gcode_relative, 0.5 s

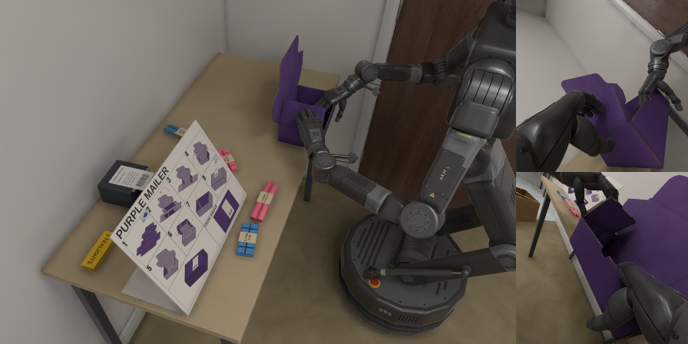R 447 -44 786, 13 23 -96, 59 76 26, 75, tips 15 1 124, 21 92 125, 4 91 125, -13 93 121, -28 94 107. L 454 146 882, 53 -63 -57, -33 47 -82, 56, tips 15 -12 125, 21 -82 125, 4 -85 125, -13 -86 122, -28 -88 110. Base. Camera 92 1179 1769, 33 -62 -71, -88 -48 1

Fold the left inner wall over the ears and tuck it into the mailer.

T1 G91 G1 X0.0 Y0.0 Z0.0 A0.0 B0.0 C0.0 S79.5
T1 M100 (middle) 0.0 1.1 -0.4
T2 G91 G1 X17.6 Y-23.9 Z-12.2 A22.6 B3.7 C-6.8 S65.1
T2 M100 (thumb) -0.3 -1.6 -0.1
T2 M100 (index) -0.3 -2.9 0.3
T2 M100 (ring) 0.0 1.4 0.0
